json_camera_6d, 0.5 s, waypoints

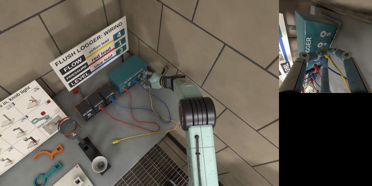R 28 -80 1102, -65 -12 75, 27 89 37, 9, tips 0 -9 144, 13 5 146, -13 5 145. Base. Camera 995, -1 -48 -88
{"arm": {"position": [0.028, -0.080, 1.102], "rotation": [0.711, -0.440, 0.549, 0.266, 0.890, 0.369], "gripper": 0.009, "thumb": [0.000, -0.009, 0.144], "index": [0.013, 0.005, 0.146], "middle": [-0.013, 0.005, 0.145]}, "base": [0.000, 0.000, 0.000]}

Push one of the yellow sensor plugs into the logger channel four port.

{"arm": {"position": [0.019, -0.090, 1.106], "rotation": [0.710, -0.441, 0.549, 0.267, 0.890, 0.369], "gripper": 0.000, "thumb": [0.000, -0.006, 0.142], "index": [0.000, 0.000, 0.139], "middle": [0.000, 0.001, 0.138]}, "base": [0.000, 0.000, 0.000]}
